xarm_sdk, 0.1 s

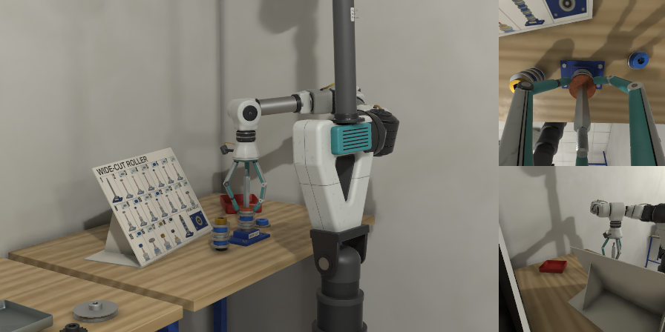R 446 -115 105, 0 0 -100, -33 -94 0, 50, tips 0 -31 199, 28 16 199, -27 16 199. Base. Camera -1041 1406 606, 69 -71 -17, -72 -70 0
arm.set_servo_cartesian([446.0, -115.2, 104.7, -180.0, 0.2, -19.5])
arm.set_gripper_position(244)
arm.move_thumb(0.0, -30.5, 199.1)
arm.move_index(27.7, 16.2, 199.2)
arm.move_middle(-27.4, 16.1, 199.1)
base.move(0.0, 0.0, 0.0)

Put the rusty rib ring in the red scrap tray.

arm.set_servo_cartesian([445.6, -116.3, 106.7, -180.0, 0.2, -19.5])
arm.set_gripper_position(173)
arm.move_thumb(0.0, -13.8, 194.9)
arm.move_index(6.6, 3.7, 192.7)
arm.move_middle(-6.5, 3.6, 192.6)
base.move(0.1, -0.2, 0.0)
